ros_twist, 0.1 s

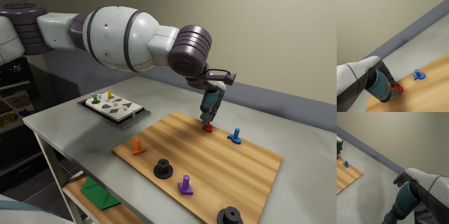R 383 -623 231, 1 0 -100, 94 -34 0, 119, tips 21 -14 152, 30 130 154, 6 130 155. L 679 -270 55, 1 0 -100, -94 34 0, 0, tips 22 -42 153, 24 -71 154, 9 -53 85. Camera 175 -281 362, 83 24 -51, 29 -96 3

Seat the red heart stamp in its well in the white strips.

right_twist: {linear: {x: 0.000, y: 0.000, z: 0.000}, angular: {x: 0.00, y: 0.00, z: 0.00}}
right_gripper: {position: 0.119}
right_thumb: {thumb_x: 0.000, thumb_y: 0.000, thumb_z: 0.000}
right_index: {index_x: 0.000, index_y: 0.000, index_z: 0.000}
right_middle: {middle_x: 0.000, middle_y: 0.000, middle_z: 0.000}
left_twist: {linear: {x: 0.003, y: 0.006, z: 0.035}, angular: {x: 0.00, y: 0.00, z: 0.00}}
left_gripper: {position: 0.000}
left_thumb: {thumb_x: 0.000, thumb_y: 0.000, thumb_z: 0.000}
left_index: {index_x: 0.000, index_y: 0.000, index_z: 0.000}
left_middle: {middle_x: 0.000, middle_y: -0.001, middle_z: -0.020}
